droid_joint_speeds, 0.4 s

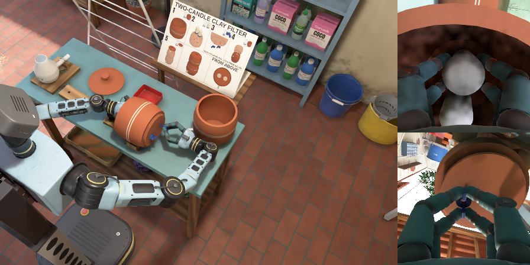R joints 50 47 -65 52 -17 88 -40, 522 -214 929, -1 100 -1, -94 -1 -34, 0, tips 18 -6 129, 19 8 130, -19 6 130, -19 -8 130. L joints 34 23 -54 87 -58 28 -75, 520 -93 931, 28 -96 -5, 14 -1 99, 33, tips 19 24 130, 19 -25 131, -19 -25 131, -19 25 130. Torso joints 678. Base. Camera -137 -693 2194, 48 23 -85, 52 -85 6

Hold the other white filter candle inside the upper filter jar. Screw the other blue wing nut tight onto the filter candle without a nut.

[-0.01, 0.00, 0.00, 0.04, 0.02, -0.04, 0.06, 1.00, 0.000, 0.000, 0.002, 0.000, 0.000, 0.000, 0.000, 0.000, 0.000, 0.000, 0.000, 0.000, 0.02, -0.04, -0.02, -0.02, -0.02, -0.02, 0.02, 0.84, 0.000, 0.000, 0.000, 0.000, 0.000, 0.000, 0.000, 0.000, 0.000, 0.000, 0.000, 0.000, 0.000, 0.000, 0.000, 0.000]
